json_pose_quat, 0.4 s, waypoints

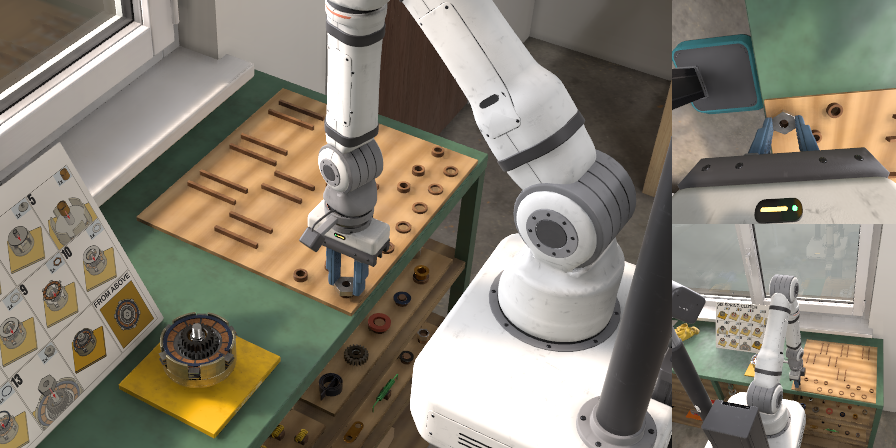R 377 -29 35, -1 0 -100, 100 -1 -1, 31. Base. Camera -191 1011 1192, 37 -65 -66, -86 -51 2
{"arm": {"position": [0.377, -0.029, 0.035], "rotation": [0.002, -0.710, -0.704, 0.002], "gripper": 0.031}, "base": [0.000, 0.000, 0.000]}

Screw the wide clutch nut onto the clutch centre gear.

{"arm": {"position": [0.384, -0.012, 0.070], "rotation": [0.003, -0.683, -0.731, -0.001], "gripper": 0.023}}
